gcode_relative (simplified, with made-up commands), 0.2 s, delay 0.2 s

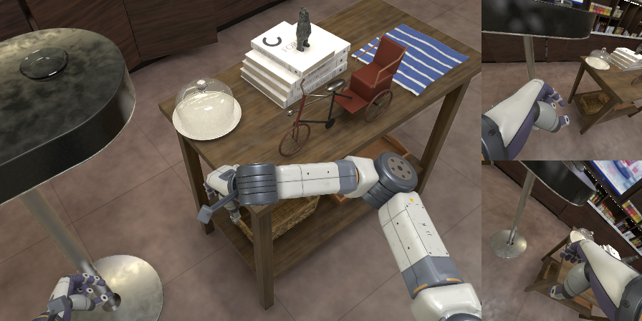R 564 -79 256, 6 0 -100, 100 0 6, 69, tips 15 5 125, 21 89 126, 4 89 125, -12 90 122, -28 91 109. L 589 226 185, 0 -71 -71, -100 -1 0, 10, tips 15 -29 124, 15 -64 125, 6 -44 75, -10 -40 66, -21 -39 59. Base. Camera 67 159 1064, 55 -32 -77, -58 -81 -7

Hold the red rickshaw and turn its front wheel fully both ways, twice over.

T2 G91 G1 X0.0 Y0.0 Z0.0 A0.0 B0.0 C0.0 S10.1
M100 (base) 0.8 -42.0 0.0
